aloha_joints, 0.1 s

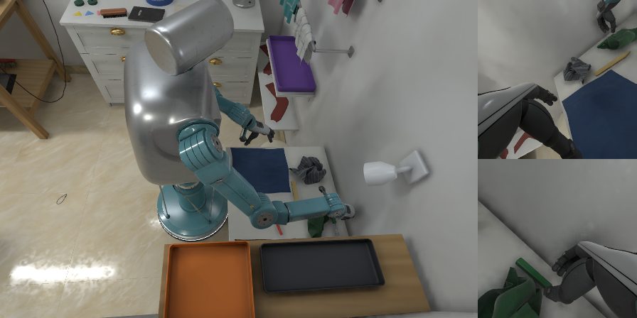R joints 38 27 -16 58 24 -49 11, 609 -398 51, 0 0 -100, 98 -18 0, 32, tips 15 23 124, 21 70 126, 4 70 125. L joints 24 5 -64 120 -17 -106 59, 346 -14 151, 0 0 -100, -100 0 0, 96, tips 15 12 123, 21 -106 124, 4 -106 125. Torso joints 311. Base. Camera 34 -600 1079, 19 48 -86, 97 -24 8
[0.419, 0.086, -1.125, 2.096, -0.290, -1.853, 1.025, 1.00, 0.015, 0.012, 0.123, 0.021, -0.106, 0.124, 0.004, -0.106, 0.125, 0.661, 0.470, -0.271, 1.021, 0.423, -0.861, 0.190, 0.33, 0.015, 0.023, 0.124, 0.021, 0.070, 0.126, 0.004, 0.070, 0.125, 0.311, 0.000, 0.000, 0.000]

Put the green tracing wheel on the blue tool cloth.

[0.419, 0.086, -1.125, 2.096, -0.290, -1.853, 1.025, 1.00, 0.015, 0.012, 0.123, 0.021, -0.106, 0.124, 0.004, -0.106, 0.125, 0.666, 0.456, -0.275, 0.970, 0.422, -0.817, 0.176, 0.34, 0.015, 0.023, 0.125, 0.021, 0.071, 0.125, 0.004, 0.070, 0.125, 0.311, 0.000, 0.000, 0.000]
